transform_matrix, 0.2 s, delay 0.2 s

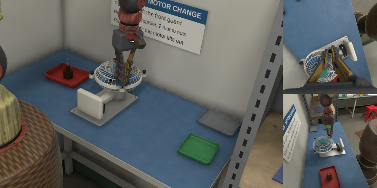R 526 38 946, -5 0 -100, -98 20 4, 11. Base. Camera -216 -705 1565, 63 56 -54, 70 -71 9
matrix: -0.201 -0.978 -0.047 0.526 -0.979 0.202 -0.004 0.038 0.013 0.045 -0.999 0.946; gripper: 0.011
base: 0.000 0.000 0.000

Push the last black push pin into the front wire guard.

matrix: -0.203 -0.978 -0.045 0.525 -0.979 0.203 -0.003 0.037 0.012 0.044 -0.999 0.938; gripper: 0.000
